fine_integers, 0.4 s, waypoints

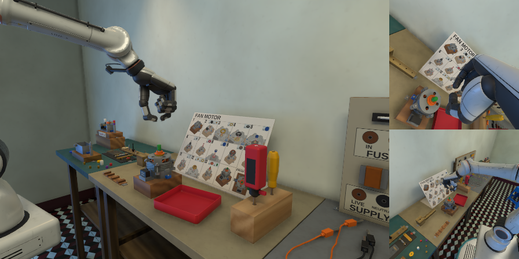R 530 -164 252, -1 -13 -99, 98 -21 2, 3, tips 24 49 154, 26 85 157, 9 62 105, -14 57 93, -31 55 85. Base. Camera -80 -742 366, 81 56 -17, 57 -82 -1
53047,-16419,25195,23658,19121,-1407,328,2422,4858,15434,2555,8475,15653,897,6158,10485,-1387,5747,9343,-3052,5519,8452,0,0,0

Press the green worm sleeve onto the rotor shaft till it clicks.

52971,-16480,25796,23679,19159,-1464,373,2424,4853,15427,2550,8430,15633,877,6197,10458,-1395,5759,9304,-2976,5535,8403,-6,-22,1
